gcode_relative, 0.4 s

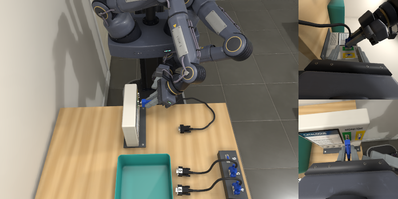R 510 -64 911, -6 -71 -70, -100 8 0, 15. L 448 -31 899, 88 -46 11, -12 0 99, 55. Camera 1044 -85 1632, -61 3 -79, 10 99 -4

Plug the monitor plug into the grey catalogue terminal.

T1 G91 G1 X-1.0 Y-8.8 Z0.1 A0.0 B0.0 C0.0 S0.0
